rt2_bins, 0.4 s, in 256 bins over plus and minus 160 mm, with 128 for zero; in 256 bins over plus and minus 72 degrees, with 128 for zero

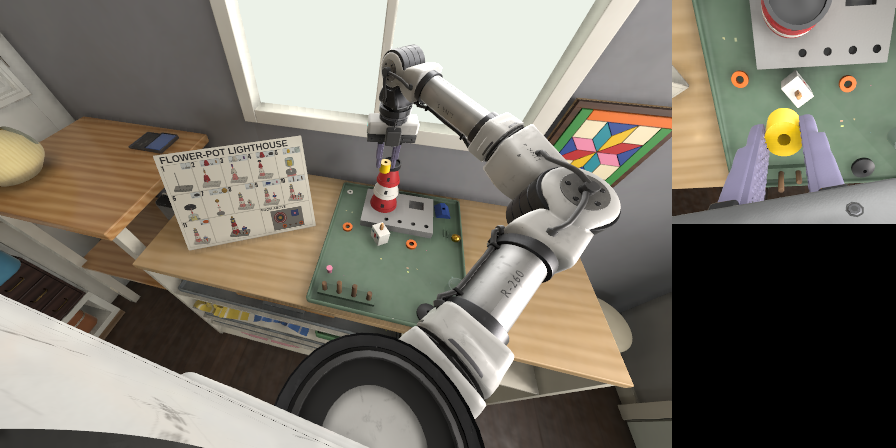R 795 75 285, 0 -1 -100, 26 -97 1, 25. Base. Camera 242 24 697, 60 20 -78, 32 -95 0

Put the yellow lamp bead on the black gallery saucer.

0 182 120 153 128 128 136 255 128 128 128
